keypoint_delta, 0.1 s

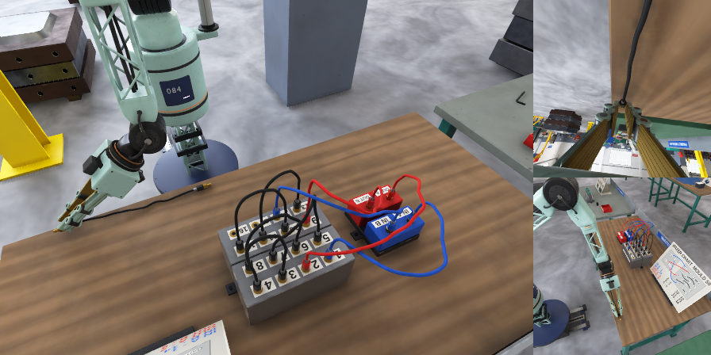R -545 672 481, -73 60 -33, 41 -1 -91, 16. Base. Camera 721, -2 73 68, 100 3 0

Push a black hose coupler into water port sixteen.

R532460495524523496510523526 B500500500
